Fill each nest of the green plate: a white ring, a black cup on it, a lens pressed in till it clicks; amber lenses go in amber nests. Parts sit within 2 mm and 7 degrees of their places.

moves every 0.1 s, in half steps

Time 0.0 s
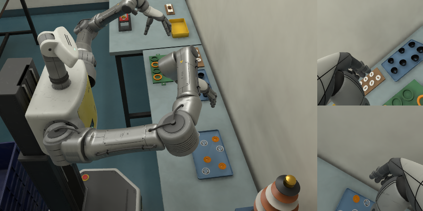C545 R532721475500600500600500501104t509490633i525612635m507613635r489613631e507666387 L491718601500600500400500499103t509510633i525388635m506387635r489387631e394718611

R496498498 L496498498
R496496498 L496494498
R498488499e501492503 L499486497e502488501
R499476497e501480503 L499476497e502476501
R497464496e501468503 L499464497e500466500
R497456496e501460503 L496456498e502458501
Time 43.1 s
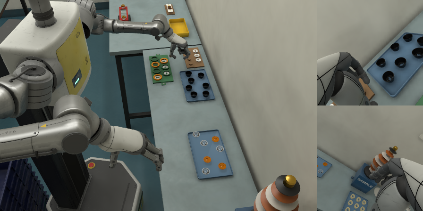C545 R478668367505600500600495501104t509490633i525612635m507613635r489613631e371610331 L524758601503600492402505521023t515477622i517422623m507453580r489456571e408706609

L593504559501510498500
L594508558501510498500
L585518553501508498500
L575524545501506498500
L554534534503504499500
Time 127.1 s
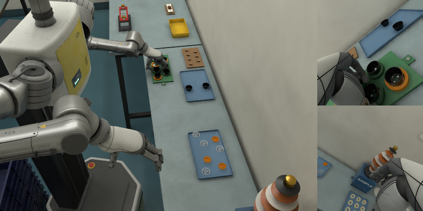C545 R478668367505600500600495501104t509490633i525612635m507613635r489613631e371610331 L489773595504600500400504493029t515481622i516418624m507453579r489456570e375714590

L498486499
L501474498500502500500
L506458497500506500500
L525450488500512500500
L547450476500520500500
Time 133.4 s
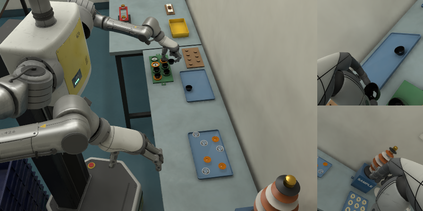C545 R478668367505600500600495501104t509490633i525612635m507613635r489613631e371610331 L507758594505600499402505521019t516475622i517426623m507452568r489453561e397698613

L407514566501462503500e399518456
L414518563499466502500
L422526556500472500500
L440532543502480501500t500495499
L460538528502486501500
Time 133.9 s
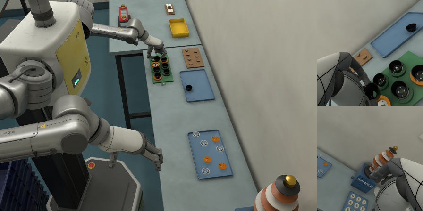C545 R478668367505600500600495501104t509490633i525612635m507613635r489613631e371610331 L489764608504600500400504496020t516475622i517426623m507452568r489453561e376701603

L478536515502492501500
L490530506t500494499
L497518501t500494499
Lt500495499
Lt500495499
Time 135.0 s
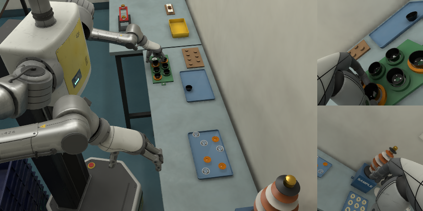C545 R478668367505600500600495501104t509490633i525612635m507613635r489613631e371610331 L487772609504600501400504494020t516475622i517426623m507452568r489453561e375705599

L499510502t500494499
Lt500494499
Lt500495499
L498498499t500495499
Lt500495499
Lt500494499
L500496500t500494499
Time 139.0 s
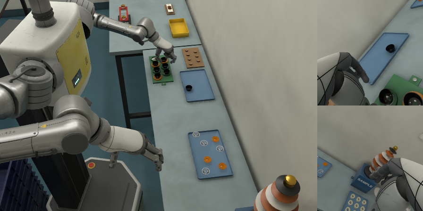C545 R478668367505600500600495501104t509490633i525612635m507613635r489613631e371610331 L503758590504600500405504532029t515481622i516418624m507453580r489457571e393694614

L550496436497540501500
L552496437498540499500e591484522
L553500436498540499500e593490514
L554502434498540499500e599494506
L557504433500540500500e601500498
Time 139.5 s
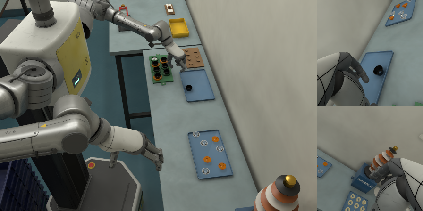C545 R478668367505600500600495501104t509490633i525612635m507613635r489613631e371610331 L517758572503600498423504564029t515481622i516418624m507453580r489457571e417690619

L557512428500540500500e601514486
L559518429498536499500
L548526440498528499500
L535532457498522499500
L516532475498514499500
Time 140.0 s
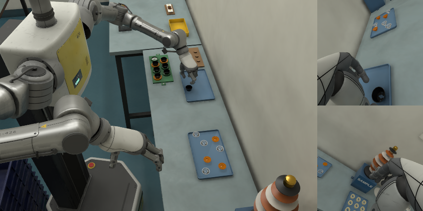C545 R478668367505600500600495501104t509490633i525612635m507613635r489613631e371610331 L530765556502600497444504583029t515481622i516418624m507453580r489457571e439696613

L506526489
L499516497
hold
hold
hold
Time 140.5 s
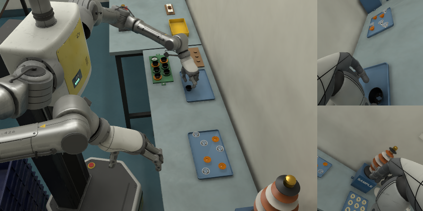C545 R478668367505600500600495501104t509490633i525612635m507613635r489613631e371610331 L531768555502600496447504584029t515481622i516418624m507453580r489457571e441698612

L501508498
L503516499
L503524499
L500526500
L497520501
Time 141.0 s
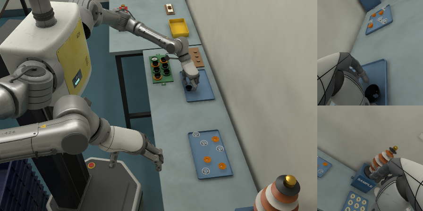C545 R478668367505600500600495501104t509490633i525612635m507613635r489613631e371610331 L532774555502600496447504584029t515481622i516418624m507453580r489457571e441701610

L497510501
L497504501
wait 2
Lt500499500i500502500
Lt501496500i501505500
Li501505500
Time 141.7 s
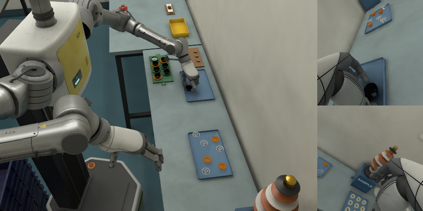C545 R478668367505600500600495501104t509490633i525612635m507613635r489613631e371610331 L532775555502600496446504584025t515479622i517421624m507453580r489457571e441701609

Li501505500
Lt501496500i501505500
Li500505500
Lt501496500i500505500
Lt500499500i500502499
Lt500496499i501505498m500500498r500500498
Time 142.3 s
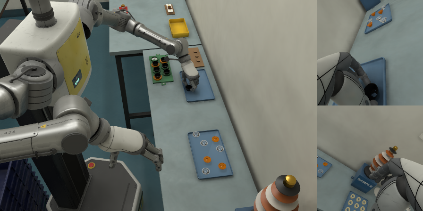C545 R478668367505600500600495501104t509490633i525612635m507613635r489613631e371610331 L532775555502600496446504584019t515475622i517426624m507453580r489457571e441701609

Lt500495499m500500496r500500497
Lt500493498i501506498r500500497
L498492499t501493499m500500497r500500497
L498482499t500494499m500500497r500500497
L497468501t500494499m500500497r500500497
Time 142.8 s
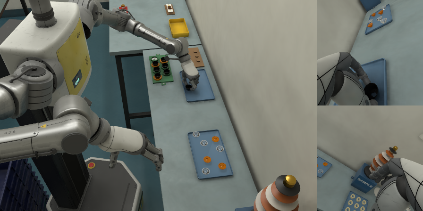C545 R478668367505600500600495501104t509490633i525612635m507613635r489613631e371610331 L532773555502600496446504584018t516474622i518427623m507452575r489457567e441701610

L494458506500498500500t500494499m500500497r500499497
L487450520500492500500t500494499m500500497r500499497
L474448536500484500500
L460454558500476500500t500494499m500500497r500499497
L447466573500468500500
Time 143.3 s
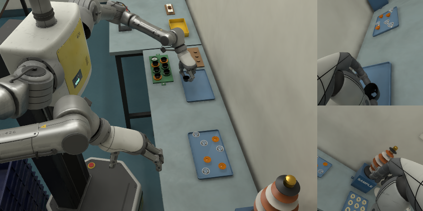C545 R478668367505600500600495501104t509490633i525612635m507613635r489613631e371610331 L527762562503600497438504578018t516474622i518427623m507452570r489455562e433693617

L443476580500464500500e409470526
L443484580500462500500t500494499m500499498r500498499e406480515
L445490577500462500500e409490505
L447496573500462500500
L448500572500462500500
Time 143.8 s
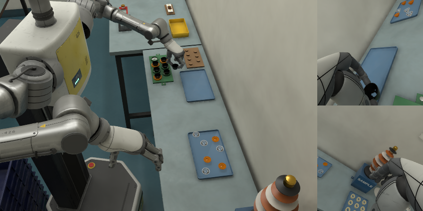C545 R478668367505600500600495501104t509490633i525612635m507613635r489613631e371610331 L513758582504600497416504553019t516474622i518427623m507451568r489453560e409687620

L449500573502462501500
L449500573502462501500
L449502573502462501500
L447506573500462500500
L445508577500462500500
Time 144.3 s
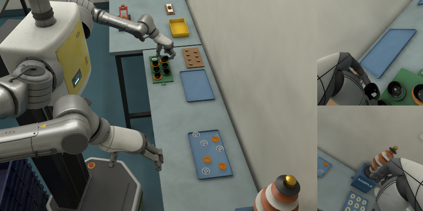C545 R478668367505600500600495501104t509490633i525612635m507613635r489613631e371610331 L501758601504600498403504522019t516474622i518427623m507451567r489453560e390689616

L443512580503462499500t500494499
L443516580503464499500t500494499
L447522573502468501500t500494499
L455528562502476501500t500494499
L470534543502482501500t500494499
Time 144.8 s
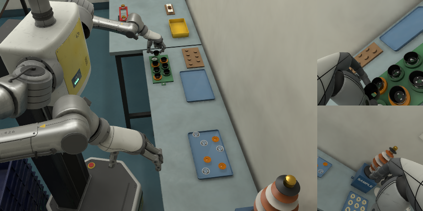C545 R478668367505600500600495501104t509490633i525612635m507613635r489613631e371610331 L487762620504600500400504493019t516474622i518427623m507451567r489453560e376693608

L481538526500488500500t500494499
L492532511t500494499
L496522503t500494499
Lt500494499
Lt500494499
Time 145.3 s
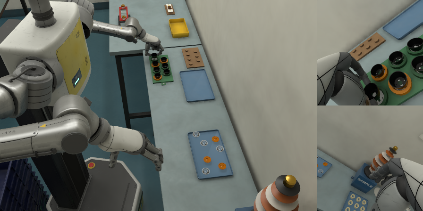C545 R478668367505600500600495501104t509490633i525612635m507613635r489613631e371610331 L485769623504600500401504488019t516474622i518427623m507451567r489453560e375697605

Lt500494499
Lt500494499
L500502500t500494499
L500510500t500494499
L499520502t500494499
L499518502t500494499
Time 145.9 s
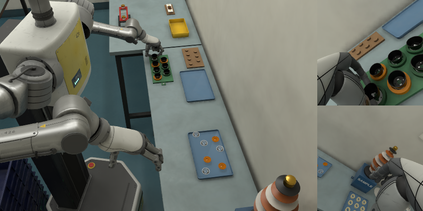C545 R478668367505600500600495501104t509490633i525612635m507613635r489613631e371610331 L485772623504600500401504488019t516474622i518427623m507451567r489453560e376698605

L497512501t500494499
L498506499t500494499
Lt499494499
Lt499494499
Lt499494499
Lt499494499
Lt499494499
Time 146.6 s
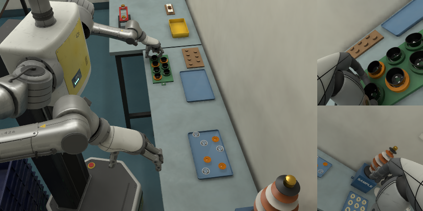C545 R478668367505600500600495501104t509490633i525612635m507613635r489613631e371610331 L485773623504600500401504488019t516474622i518427623m507451567r489453560e376699604

Lt499494499
Lt499494499
Lt499494499
Lt499494499
Lt499494499
Lt499494499
Lt499497499i500503499
Lt500499500i500501500
Lt500501500i500499500
Lt500501500
Lt500501500i500499500
Lt500501500i500499500
Lt499505500i499495500m500500501
Lt499506501i499492500m500501506r500502505
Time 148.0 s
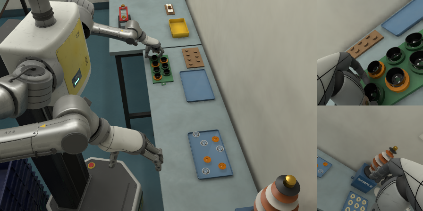C545 R478668367505600500600495501104t509490633i525612635m507613635r489613631e371610331 L485773623504600500401504488025t515479622i517422624m507451568r489453560e376699604

Li499494500m500502508r500501505
Lt500501500m500502508r500501506
Lm500500506r500501506
Lm500500505
Lr500502504
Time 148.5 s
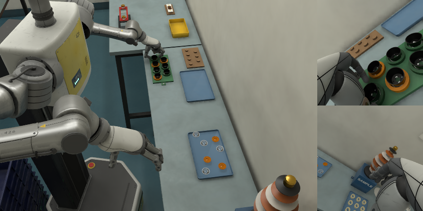C545 R478668367505600500600495501104t509490633i525612635m507613635r489613631e371610331 L485773623504600500401504488028t515481622i516418624m507453579r489456570e376699604

hold
L498494499
L498486499
L501472494
L506460485500502500500
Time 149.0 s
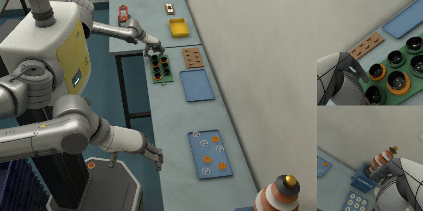C545 R478668367505600500600495501104t509490633i525612635m507613635r489613631e371610331 L486770622504600500401504488028t515481622i516418624m507453580r489457571e376698605

L514456466500504500500
L525460441500508500500
L537468420500510500500e517528489
L542474405500512500500e528538486
L546480398500512500500e536538488
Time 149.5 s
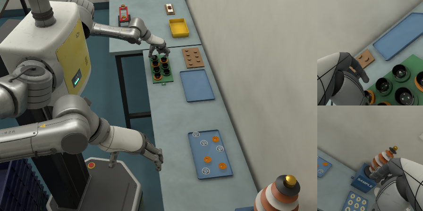C545 R478668367505600500600495501104t509490633i525612635m507613635r489613631e371610331 L494761604504600500400504496028t515481622i516418624m507453580r489457571e379702603

L545484395500514500500e543536492
L545488395498516499500e549536493
L545490397498518499500e555538491
L546492398498518499500
L546492398498520499500
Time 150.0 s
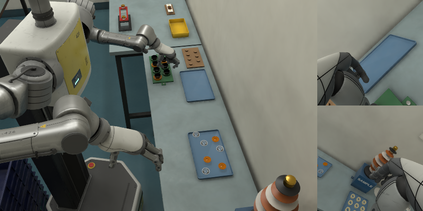C545 R478668367505600500600495501104t509490633i525612635m507613635r489613631e371610331 L506759577504600500401504511028t515481622i516418624m507453580r489457571e392712600

L545494397500520500500
L545496397498520499500
L545496395498520499500
L545498397498520499500
L545496397498520499500
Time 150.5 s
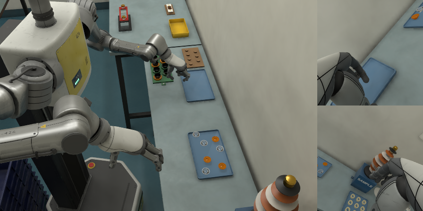C545 R478668367505600500600495501104t509490633i525612635m507613635r489613631e371610331 L518758550505600499404505529028t515481622i516418624m507453580r489457571e411721595

L545498397498522499500
L546498398498522499500
L546500398500520500500
L545500397498520499500
L545500397498520499500
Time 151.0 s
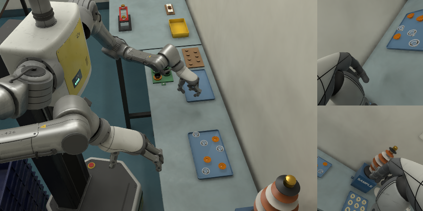C545 R478668367505600500600495501104t509490633i525612635m507613635r489613631e371610331 L530758522504600498411505546028t515481622i516418624m507453580r489457571e433727585

L545500397498520499500
L546500398498518499500
L546500398498518499500
L545502397498516499500
L545504397498516499500
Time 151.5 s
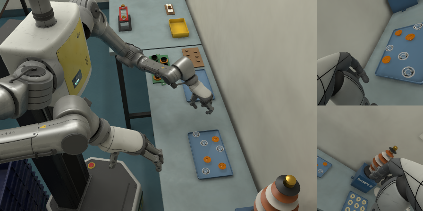C545 R478668366505600500600495501104t509490633i525612635m507613635r489613631e371610331 L542759495504600497420504559028t515481622i516418624m507453580r489457571e454729569

L544506399498514499500
L543508403498512499500
L540512410498510499500
L535516423499508497500
L528518440499506497500
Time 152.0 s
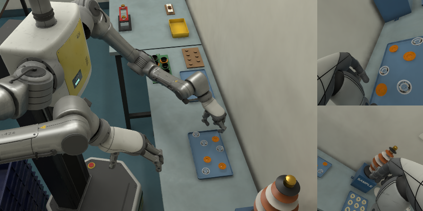C545 R478668366505600500600495501104t509490633i525612635m507613635r489613631e371610331 L553763471503600497426504567028t515481622i516418624m507453580r489457571e470728550

L516520461498504499500
L507520483498502499500
L502516496
hold
hold
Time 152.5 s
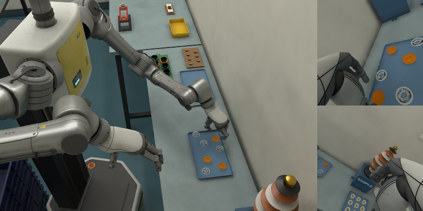C545 R478668366505600500600495501104t509490633i525612635m507613635r489613631e371610331 L555767467504600497427505568028t515481622i516418624m507453580r489457571e472727545

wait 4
L498496504
hold
hold
hold
L501506503t500497500i500503500
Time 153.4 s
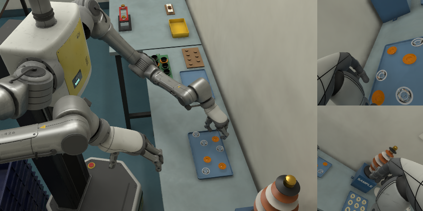C545 R478668366505600500600495501104t509490633i525612635m507613635r489613631e371610331 L555766467504600496427505568028t515481622i516418624m507453580r489457571e471727546

L503516504t500498500i500503499
L503526504t500495499i501506498m500500497r500499497
L501532503t500499500i500501500m499500500r500500501
L499530502i500502501r500500501
L497524501i500498501
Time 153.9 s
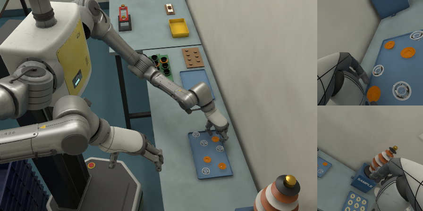C545 R478668366505600500600495501104t509490633i525612635m507613635r489613631e371610331 L556773467504600496427505568023t515478622i517422623m506454579r489457571e471728544

L499514502
L498508504
L498504504
hold
L499498502
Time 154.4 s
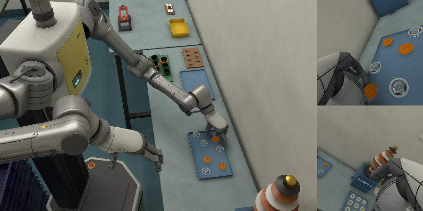C545 R478668366505600500600495501104t509490633i525612635m507613635r489613631e371610331 L556776467504600496427505568024t515478622i517421623m506453580r489457571e470729544

hold
hold
hold
L497496501
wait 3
Lt501496500i500503500
L499498502t501495500i500505500
Lt501495500
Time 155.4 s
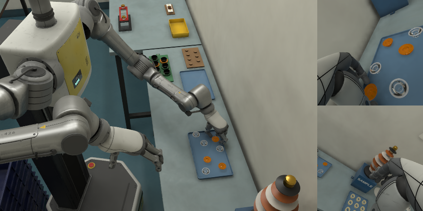C545 R478668366505600500600495501104t509490633i525612635m507613635r489613631e371610331 L555775467504600496427505568020t515475622i517423623m506453580r489457571e470729544

Lt501495500i501505500
Lt501495500i501505500
Lt500498500i500502500
Lt500498499i500502499m501500499r500500499
Lm501500497r500500497
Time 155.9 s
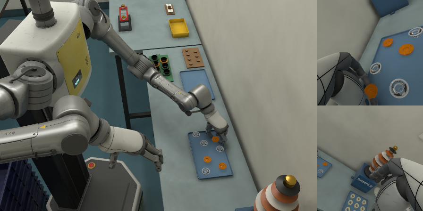C545 R478668366505600500600495501104t509490633i525612635m507613635r489613631e371610331 L556775467504600496427505568016t516472623i517426624m506454580r489457571e470729544

L499496502t500496499i500504499
L499490502m500500497r500500497
L499482502m500500497r500499497
L499474502
L498476504
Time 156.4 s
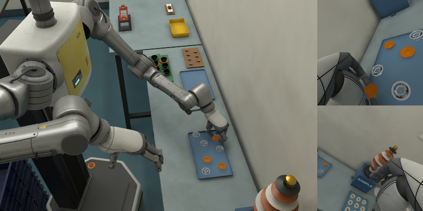C545 R478668366505600500600495501104t509490633i525612635m507613635r489613631e371610331 L556772467504600496427505568015t516472622i517427624m507453575r489456566e471728544

hold
hold
hold
L497490501t500496499i501504498m500499499r500500499
L497480505m500499498r500500498
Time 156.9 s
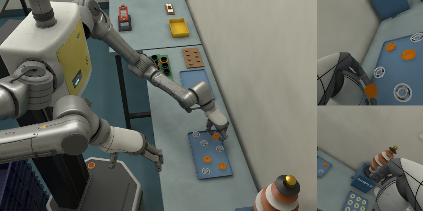C545 R478668366505600500600495501104t509490633i525612635m507613635r489613631e371610331 L555770467504600496427505568015t516472622i518427623m507453574r489456566e471728545

L493470517500498500500m500499498
L486466534500496500500
L478466554500494500500i500504499m500500499r500499499
L472470573500492500500
L465476590500490500500
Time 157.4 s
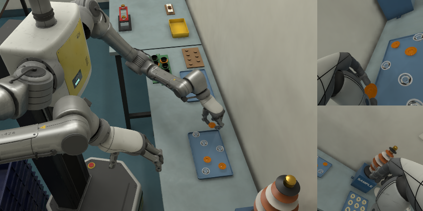C545 R478668366505600500600495501104t509490633i525612635m507613635r489613631e371610331 L551762479505600497424506565015t516472622i518427623m507452572r489455564e467728554

L460480603499488502500
L459484610499486502500
L458488611502484501500
L458490611502484501500
L458492611500482500500
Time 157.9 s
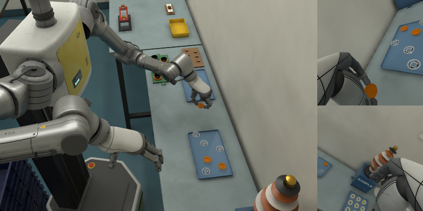C545 R478668366505600500600495501104t509490633i525612635m507613635r489613631e371610331 L540758507505600497416506554015t516472622i518427623m507452572r489455564e451729573

L458496611499482502500
L456498610499480502500
L457496613502480501500e423486549
L458498611502480501500
L457498609502480501500
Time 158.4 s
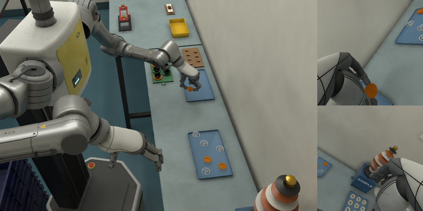C545 R478668367505600500600495501104t509490633i525612635m507613635r489613631e371610331 L530758536505600498408505538015t516472622i518427623m507452572r489455564e431725588

L456500610500480500500
L458500611500480500500
L458502611502480501500
L459500610502480501500
L457502609500480500500
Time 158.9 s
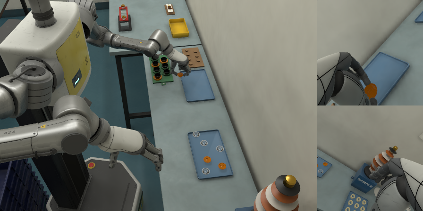C545 R478668367505600500600495501104t509490633i525612635m507613635r489613631e371610331 L519758565505600498402505521015t516472622i518427623m507452572r489455564e411718599

L456502610500480500500
L456504610502482501500
L457504609503482499500
L457506609501484498500
L458508607500486500500
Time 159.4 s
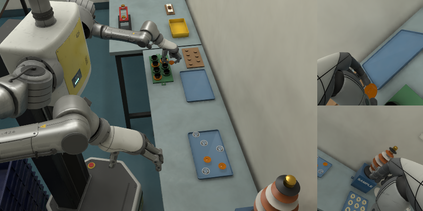C545 R478668367505600500600495501104t509490633i525612635m507613635r489613631e371610331 L508759593506600499400506505015t516472622i518427623m507452572r489455564e395708605

L460508603502486501500
L465510595502488501500
L467514582500490500500
L472518569500492500500
L478522554503494499500
